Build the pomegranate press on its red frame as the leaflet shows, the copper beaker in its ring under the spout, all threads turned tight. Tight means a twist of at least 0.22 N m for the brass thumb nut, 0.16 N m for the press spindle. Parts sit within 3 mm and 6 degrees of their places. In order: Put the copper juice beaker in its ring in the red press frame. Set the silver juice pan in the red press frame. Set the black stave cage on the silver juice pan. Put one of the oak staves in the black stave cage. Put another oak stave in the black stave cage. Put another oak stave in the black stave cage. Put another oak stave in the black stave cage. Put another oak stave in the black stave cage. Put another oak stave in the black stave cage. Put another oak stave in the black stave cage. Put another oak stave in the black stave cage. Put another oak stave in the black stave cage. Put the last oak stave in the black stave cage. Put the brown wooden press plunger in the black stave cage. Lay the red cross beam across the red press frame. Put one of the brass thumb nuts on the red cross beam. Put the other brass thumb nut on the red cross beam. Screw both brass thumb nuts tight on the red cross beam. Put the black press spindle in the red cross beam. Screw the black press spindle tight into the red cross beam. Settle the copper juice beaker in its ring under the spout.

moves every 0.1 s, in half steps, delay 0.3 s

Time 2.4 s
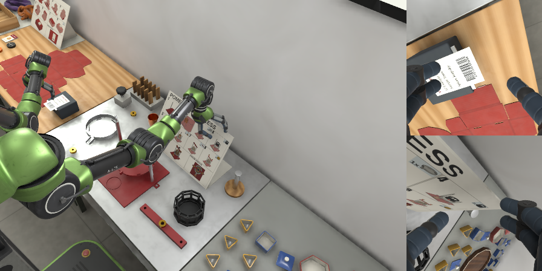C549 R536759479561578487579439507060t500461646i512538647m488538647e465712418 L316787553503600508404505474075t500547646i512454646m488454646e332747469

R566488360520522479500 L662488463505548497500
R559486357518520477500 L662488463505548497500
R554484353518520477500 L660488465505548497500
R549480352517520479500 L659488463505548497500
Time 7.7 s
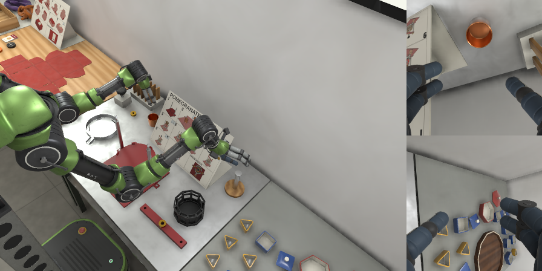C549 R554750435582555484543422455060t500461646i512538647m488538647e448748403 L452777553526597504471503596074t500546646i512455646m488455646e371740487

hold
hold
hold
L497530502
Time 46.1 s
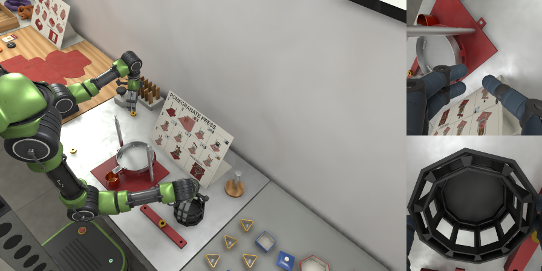C549 R507808419500600501459501409126t500425645i512574646m488574646e414752385 L433775530494585447505553585017t500518645i512484646m488483646e368731491

R497448502497498499500
R490412521499492498500
R483388546501486497500
R470380577501480497500
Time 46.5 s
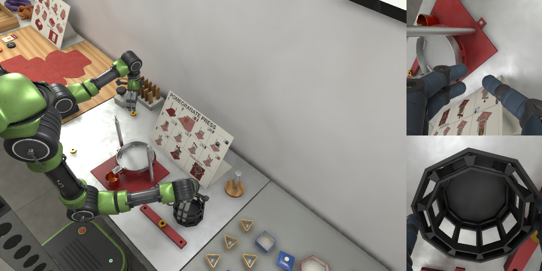C549 R506807419500600501459501409126t500428646i512575646m488575646e414752385 L433775530494585447505553585017t500518645i512484646m488483646e368731491

R459382599501478497500
R452390613501478497500
R448396621502478496500
R443400625503478498500
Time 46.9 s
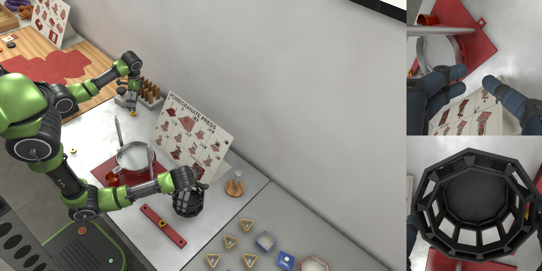C549 R504792425502600501465501406126t500428646i512575646m488575646e415752386 L433775530494585447505553585017t500518645i512484646m488483646e368731491

R438404625503478498500
R433406624503478498500
R427410623503480498500
R417412618503480498500
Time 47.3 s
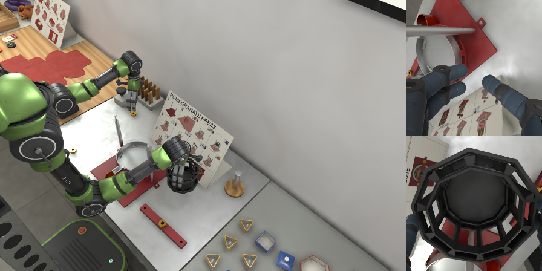C549 R496774444504600501477502403126t500428646i512575646m488575646e419751390 L433775530494585447505553585017t500518645i512484646m488483646e368731491

R406416611502478499500
R389424596501478502500
R373436580499476503500
R356460551499478503500
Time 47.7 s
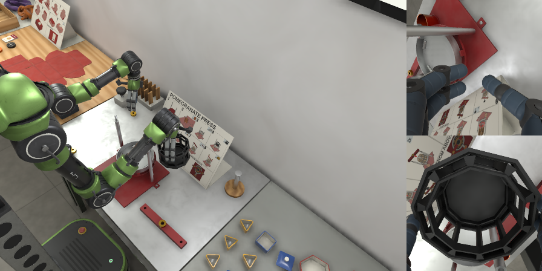C549 R485760465505600503489503401126t500428646i512575646m488575646e423749398 L433775530494585447505553585017t500518645i512484646m488483646e368731491

R346488524498476504500
R348526495496476505500
R366558478495478506500
R408588476496482505500
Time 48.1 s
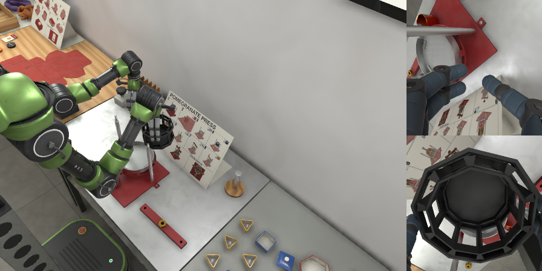C549 R465749480504600503502503400126t500428646i512575646m488575646e423748406 L433775530494585447505553585017t500518645i512484646m488483646e368731491

R449608482
R482612491
R495604496
R499588498
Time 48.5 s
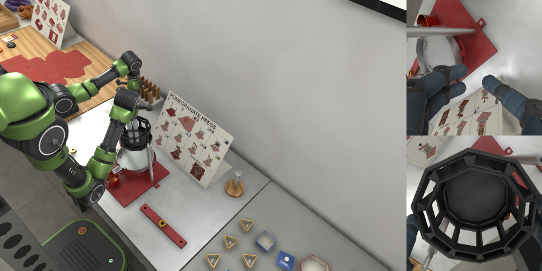C549 R443756478502600501515500401126t500428646i512575646m488575646e412751398 L433775530494585447505553585017t500518645i512484646m488483646e368731491

R499570498
R498544497500500500500
R498520497
hold
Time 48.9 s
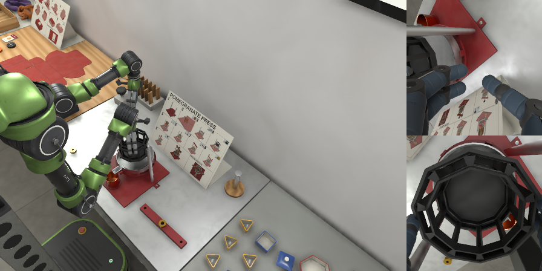C549 R441774477501600500517500401126t500428646i512575646m488575646e408752388 L433775530494585447505553585017t500518645i512484646m488483646e368731491

hold
hold
R498498501
R499498503503500501500
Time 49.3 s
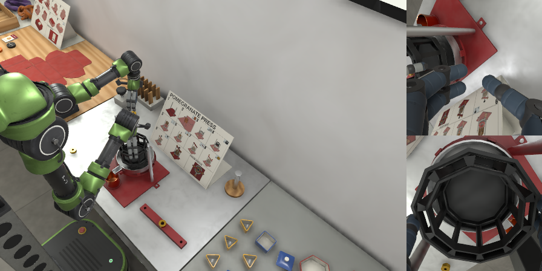C549 R441780477501600500517500401126t500428646i512575646m488575646e407752386 L433775530494585447505553585017t500518645i512484646m488483646e368731491

R499500503
hold
R499510498
R499518498
R499528498
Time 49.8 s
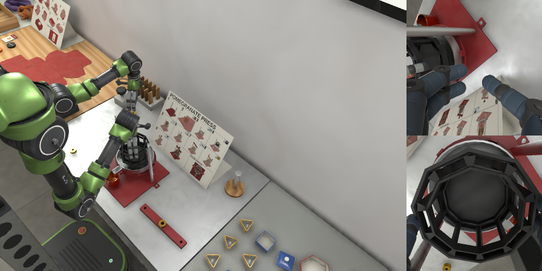C549 R441781478500600501517501401126t500428646i512575646m488575646e407752386 L433775530494585447505553585017t500518645i512484646m488483646e368731491

R499530498
R497528499
R497522499
R497512499
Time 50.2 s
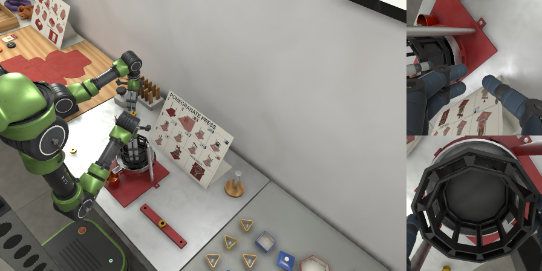C549 R441784478500600501517501401126t500428646i512575646m488575646e406752385 L433775530494585447505553585017t500518645i512484646m488483646e368731491

hold
hold
R499500498t500528505i500475506m500475506 L509508513511484498500t500501500
Rt500509503i500492503m500492503 L520520530521466495500t500496499i500503499m500503499
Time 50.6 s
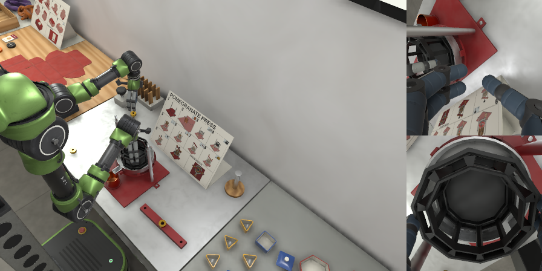C549 R441788478500600501517501401126t500428646i512575646m488575646e406752384 L433775530494585447505553585017t500518645i512484646m488483646e368731491

Rt500499500i500501500m500501500 L535534547534444493500t500499500i500501500m500501500
R499496498t500499501i500503499m500503499 L541540556542432490500t500494498i500505498m500505498
R499474498t500498500i500503498m500503498 L545544561547426487500t500489496i500510497m500509497
R502448496500502500500t500508502i500494502m500494502 L546544563549426486500t500498500i500502500m500501500
R517420483503512498500t500522506i500483506m500483506 L543544558549430486500t500495498i500504499m500504499
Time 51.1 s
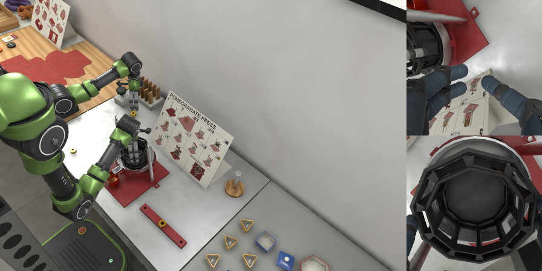C549 R441788478500600501517501401126t500426645i512576646m488576646e406752384 L436778534504589455492545589014t500516645i512485646m488485646e368731491

R539406465505524494500t500535506i500473508m500473508 L539540553544434486500t500507503i500494502m500494502
R568406443506532491500t500499498i500497500m500497500 L533534545540442487500
R589414424506536488500t500496495i500497497m500497497 L529528538535450488500m500495502
R605424413505536489500t500493495i500502496m500501496 L524522532529458490500i500497501
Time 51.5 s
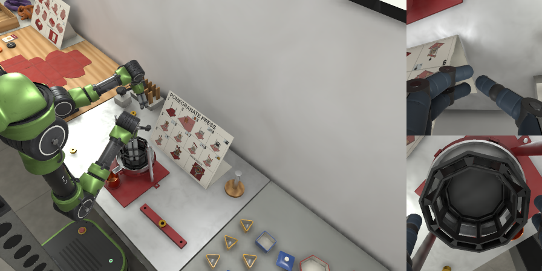C549 R441781477500600501515501401124t500432647i512572647m488572647e406752386 L444786545523596486457523587004t500511643i512490645m488489645e368732488

R611432407505536489500t500504497i500495497m500495497 L518518526523466491500
R615438406504536488500t500510499i500492499m500491499 L511510516515478494500
R617444405504534488500t500511499i500490499m500490499
R615446403503534486500t500512500i500488500m500488500
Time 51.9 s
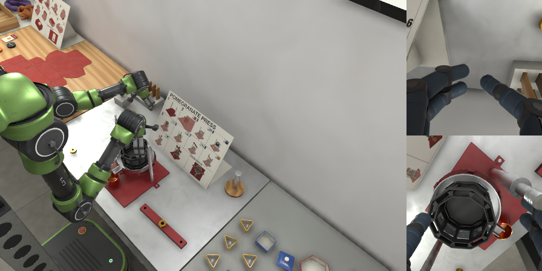C549 R455767467506600505496505400105t500439646i512561648m488561648e406752384 L450791553529595514433510574014t500516645i512485646m488485646e372730486

R615448403503532486500t500513500i500488500m500488500
R614450402503532486500t500506500i500488500m500488500
R616450400503532486500t500505500i500495500m500495500
R616450400504532488500t500503500i500495500m500495500
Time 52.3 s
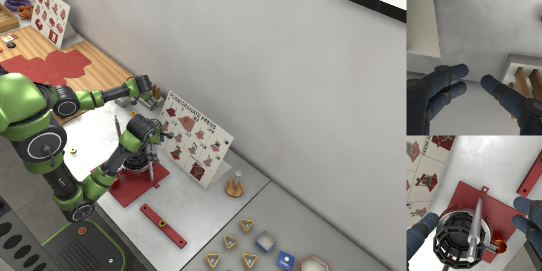C549 R475757452513599506477509403082t500451645i512551646m488550646e408752385 L451793556529593523426507567014t500516645i512485646m488484647e374729486

R618450399504532488500t500510499i500494500m500494500
R616450400504532488500t500521496i500484498m500484498
R616450400504532488500t500504500i500497500m500497500
R613452400503530486500t500494501i500502500m500503500
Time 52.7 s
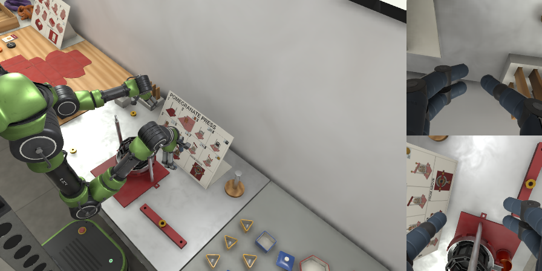C549 R494749435521598505460513409065t500459645i512541647m488541647e415752388 L451793556530593523426507567014t500516645i512485646m488484647e374729486

R613452400503530486500
R610452402503528486500t500492501
R605454406504528488500
R597456411503526491500
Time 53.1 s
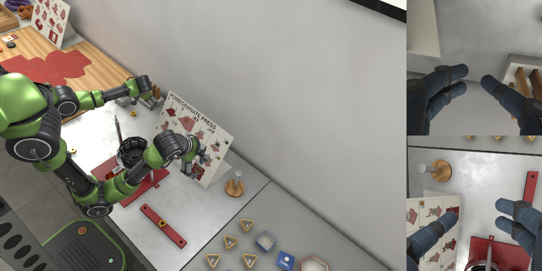C549 R514741419528596504446519418048t500469645i512534646m488534646e427749388 L451793556529593523426507567014t500516645i512485646m488484647e374729486

R588460420503524491500
R576464430503520491500
R564470441502518492500
R540478460501512494500
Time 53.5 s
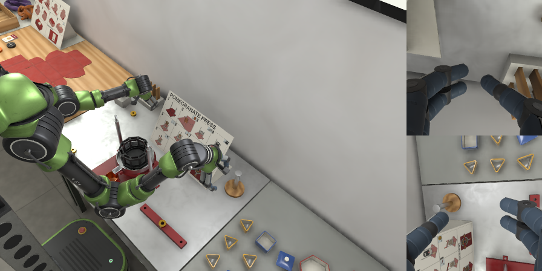C549 R533734403534594501435524428060t500461646i512538646m488538646e440746385 L451793556529593523426507567014t500516645i512485646m488484647e374729486

hold
hold
hold
hold
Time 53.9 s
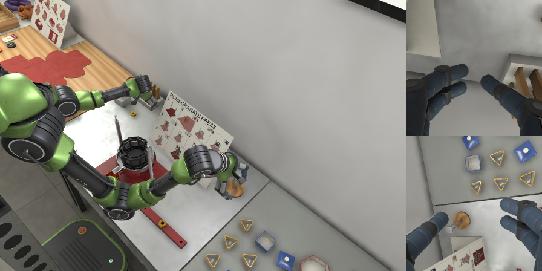C549 R545729393538593498429528436060t500461646i512538646m488538646e448742383 L451793556529593523426507567014t500516645i512485646m488484647e374729486

hold
hold
R496498501
hold
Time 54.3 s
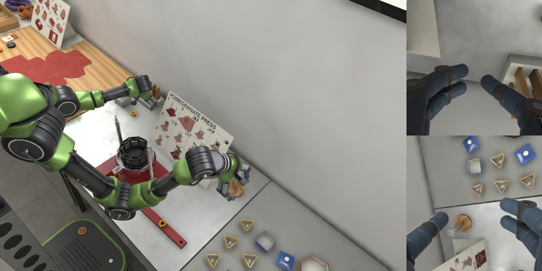C549 R546728392538592498428528436060t500461646i512538646m488538646e449741382 L451793556529593523426507567014t500516645i512485646m488484647e374729486

hold
B503503500
R496498501 B510513500
B520526500
B529537500
B533542501
B533542501
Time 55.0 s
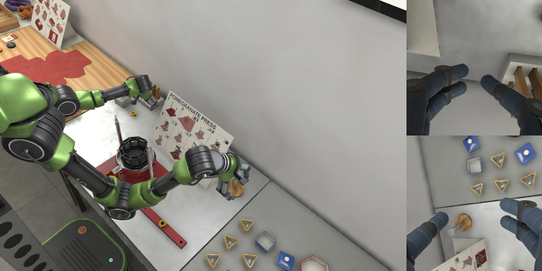C549 R545729393538592498428529437060t500461646i512538646m488538646e448741385 L451792557529593523426506567014t500516645i512485646m488484647e374729489

B528535501
B519524500
B508510500
hold
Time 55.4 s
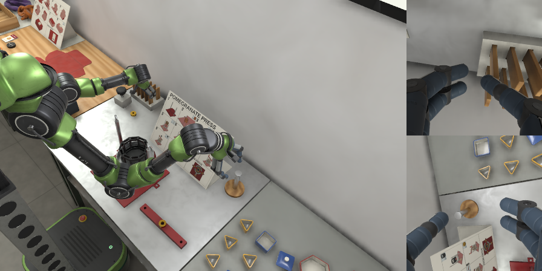C549 R540728417539592498428528436060t500461646i512538646m488538646e444742405 L446793579529593523426507567014t500516645i512485646m488484647e369729509

hold
hold
hold
hold
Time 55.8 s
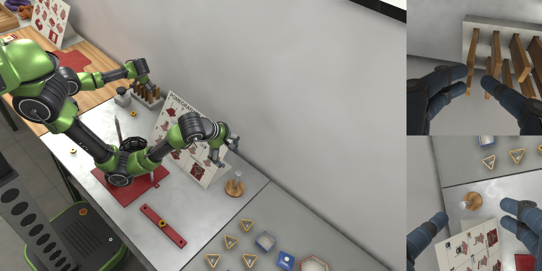C549 R539728423539592498428528436060t500461646i512538646m488538646e442742413 L445793587530593523426507567015t500516645i512485646m488484647e367730516

hold
hold
hold
hold
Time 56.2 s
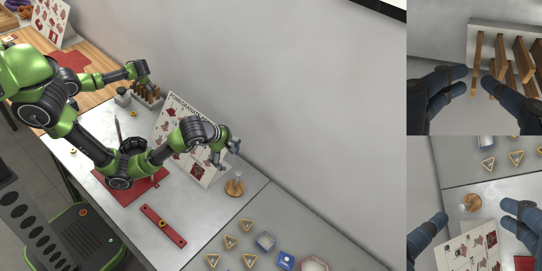C549 R540728423538592498428528436060t500461646i512538646m488538646e443742413 L445793586529593523426507567015t500516645i512485646m488484647e368729516

hold
hold
hold
L498506501
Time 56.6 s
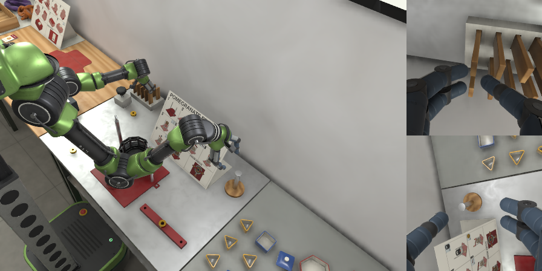C549 R539728422538592498428529436060t500461646i512538646m488538646e443742413 L445792586529593523426507567015t500516645i512485646m488484647e368729516

L499512498
L499520498501500497500
L499526498
L501530497
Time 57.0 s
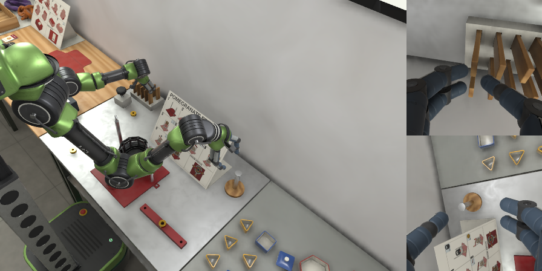C549 R539728423538592498428528436060t500461646i512538646m488538646e443742413 L445793586529593523426507567015t500516645i512485646m488484647e368729516

L499532496
L501528494
L499520496t500497500i500504500m500504500
L499510498500502500500t500496500i500505500m500505500
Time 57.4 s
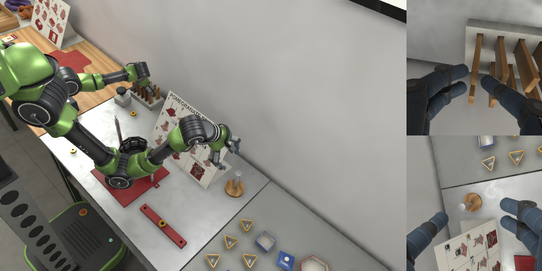C549 R539728422538592498428529436060t500461646i512538646m488538646e443742413 L446797586530592523426507567015t500516645i512485646m488484647e368728517

L497504499t500496500m500505500
Lt500496500i500505500m500505500
Lt500496500i500505500m500505500
L497498499t500501500i500502500m500501500
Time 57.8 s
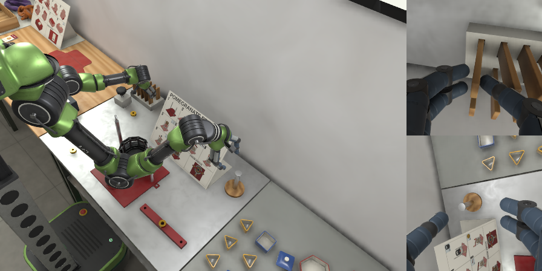C549 R539728423538592498428528436060t500461646i512538646m488538646e443742413 L446801585530592523426507567010t500514645i512487647m488487647e370727517

Lt500495498i500504498m500505498
Lt500489495i500508496m500509496
L497494499t500483492i500511494m500512494
L497472499t500485493
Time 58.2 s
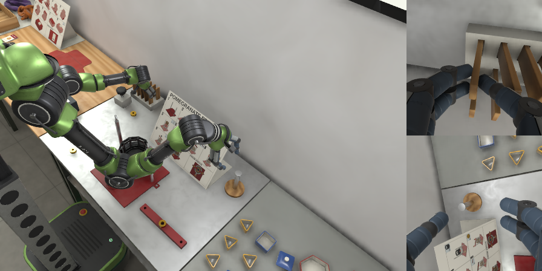C549 R539728423539592498428529436060t500461646i512538646m488538646e443742413 L446801585530592523427507568005t500512646i512490647m488490647e370727517

L497442499t500485493i500511495m500512495
L497404499
L496376498
L495356493500504500500
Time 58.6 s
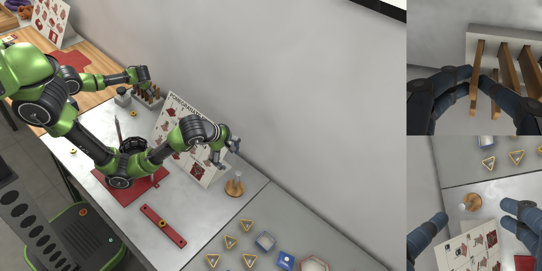C549 R539728423538592498428528436060t500461646i512538646m488538646e443742413 L446800585530592523427507568003t500511645i512491646m488491646e369728517

L495348482500510500500
L493364447500526500500
L487386407497540499500
L484414370497548499500
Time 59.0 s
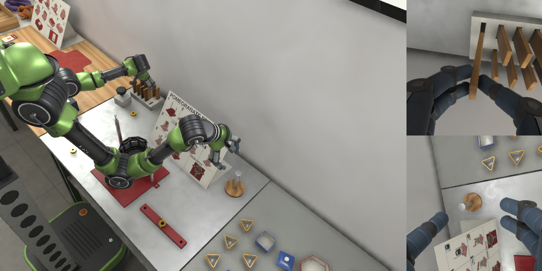C549 R539728423538592498428528436060t500461646i512538646m488538646e443742413 L446782585531592523427507568003t500511645i512491646m488491646e367730516

L481434353497548499500
L482450343500546500500
L482458340498544501500
R497498499 L484464339498542501500
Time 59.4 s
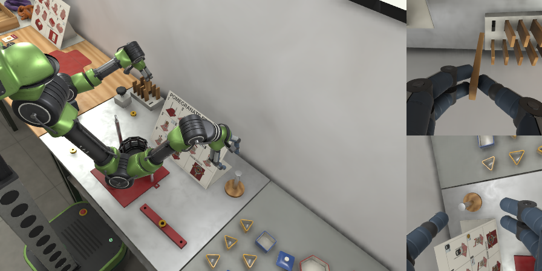C549 R539728423538592498428528436060t500461646i512538646m488538646e443742413 L445762573534592516441508580003t500511645i512491646m488491646e363735510

L483466337497542499500
L480470337497542499500
L480472337497542499500
L480474337497542499500
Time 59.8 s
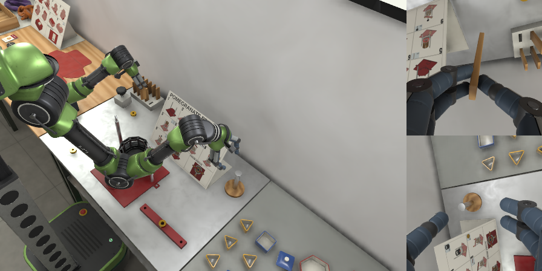C549 R539728423538592498428528436060t500461646i512538646m488538646e443742413 L443754546537593507463508592003t500511645i512491646m488491646e357741500

L480476337497542499500
L480478337497542499500
L478482338497544499500
L478486338497544499500
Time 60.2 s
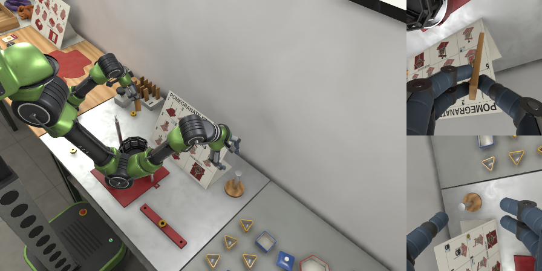C549 R539728422538592498428528436060t500461646i512538646m488538646e443741413 L440749519538592497485509599003t500511645i512491646m488491646e351745491

L479492342499546498500
L480504354499548498500
L481518370500548500500
L484540402498542501500
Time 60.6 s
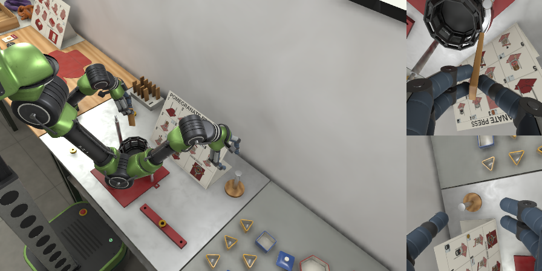C549 R539728422538592498428528436060t500461646i512538646m488538646e443741413 L437746492536592488510509599003t500511645i512491646m488491646e347746483

L489560435498534501500
L492568467
L495564486
L495544496499504498500
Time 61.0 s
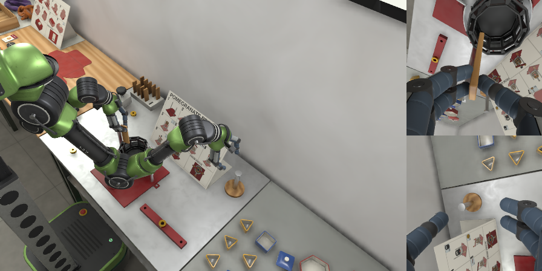C549 R539728422538592498428528436060t500461646i512538646m488538646e443741413 L435748469532592479536509593003t500511645i512491646m488491646e343748478

hold
hold
hold
hold
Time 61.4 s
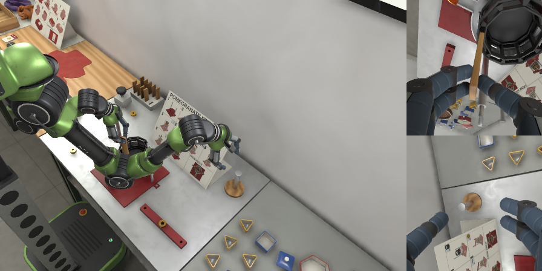C549 R539728423538592498428528436060t500461646i512538646m488538646e443741413 L434759465530592475544510589003t500511645i512491646m488491646e337749479

Rt500505500i500495500m500495500 L499506498
L501512497501502502500
Rt500505500 L501518497
Rt500505500i500495500m500495500 L499518498
Rt500505500i500496500m500495500 L497518499500502500500
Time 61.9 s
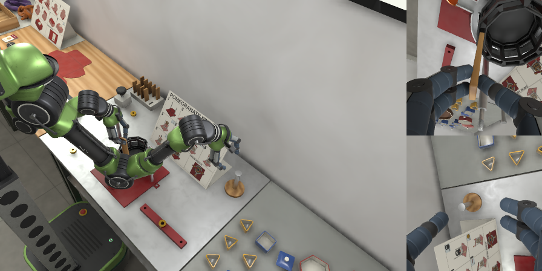C549 R539728422538592498428528436059t500461646i512537646m488538646e443741413 L434760465530592475544510589003t500511645i512491646m488491646e336750480

Rt500504499i500497500m500497500 L497520499
Rt500514496i500490498m500490498 L496520501
Rt500505499i500497500m500497500 L496518501
Rt500511498i500492499m500491499 L497510499
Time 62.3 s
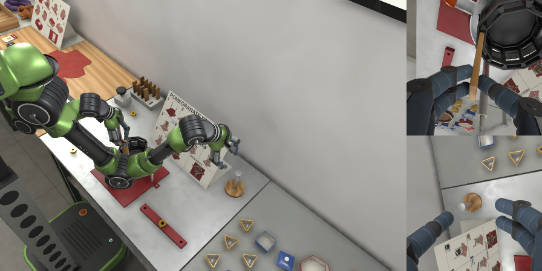C549 R539728422538592498428528436047t500468646i512531646m488532646e443741413 L435763465529593475545510589003t500511645i512491646m488491646e336750480

Rt500493502i500503501m500503501
hold
Ri500505501
hold
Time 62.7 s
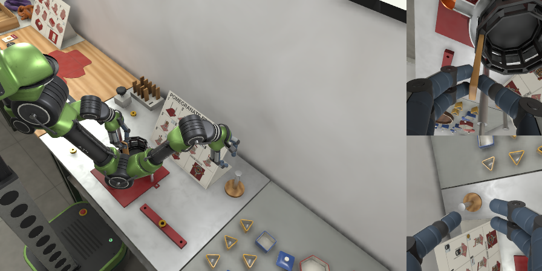C549 R539728423539592498428528436032t500477644i512526646m488526646e443741413 L434766465529593475546510588003t500511645i512491646m488491646e334750480

hold
hold
Lm500513494
hold
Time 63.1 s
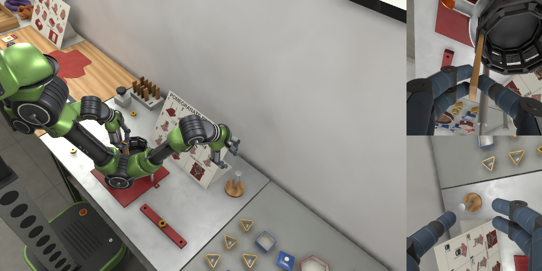C549 R539728423538592498428528436042t500470645i512529647m488529646e443741413 L435766465529592475546510588003t500511645i512491646m488491646e334750480

R496498498
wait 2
R496484476500504500500 L497518499
R495470450500510500500 L497538499
R492452421500516500500 L496558501
R491444402500520500500 L496562498
R488440394500522500500 L496558498
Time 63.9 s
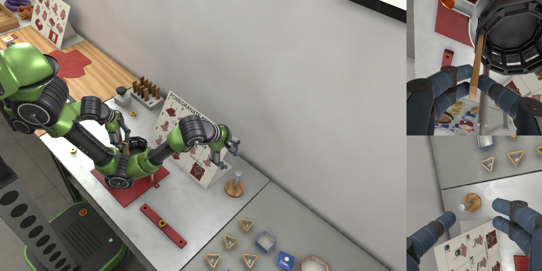C549 R539728421538592498428528437042t500470645i512529647m488529646e443741412 L435768465529592475546510588002t500511645i512491646m488491646e334750480

R490440393500522500500 L497550499
R491444402500522500500 L497540499
R491446409500520500500 L498532501t500489495i500508497m500510496
R492454421499518498500 L497520499t500496499i500503499m500503499
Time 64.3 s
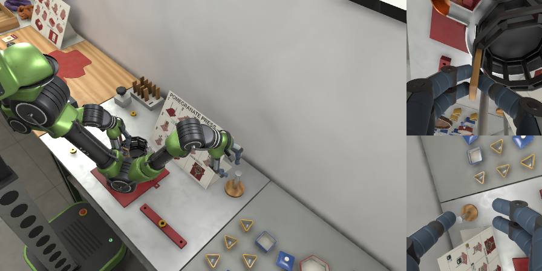C549 R538719405538592494421529445042t500470645i512529647m488529646e447739407 L435778464529593475546510588002t500511645i512491646m488491646e331751481

R491460431499514498500 Lt500501500i500499500m500499500
R493472454 Lt500502500i500498500m500498500
L497498499t500504500i500497500m500497500
R495494493498502501500 L498474501
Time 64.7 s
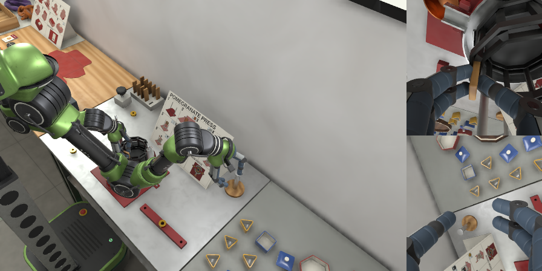C549 R538711390537592490416529455042t500470645i512529647m488529646e452735400 L435783464529592475546510588003t500511645i512490646m488490647e329751481

L499448503499496498500
L504430509489478498500i500498500m500498500
L511428519477456499500t500501500i500498500m500497500
L522436539464432501500i500498500
